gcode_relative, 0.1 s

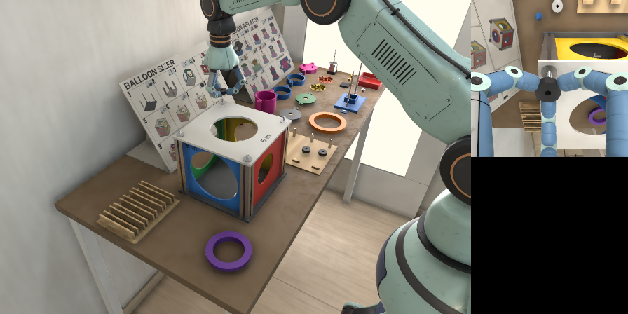R 605 -208 223, 0 0 -100, -86 51 -1, 22, tips 0 -20 132, 16 8 132, -16 8 132. Base. Camera 101 562 690, 41 -68 -60, -86 -51 0

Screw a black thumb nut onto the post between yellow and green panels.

G91 G1 X0.1 Y0.1 Z-2.3 A0.0 B0.0 C0.0 S6.6
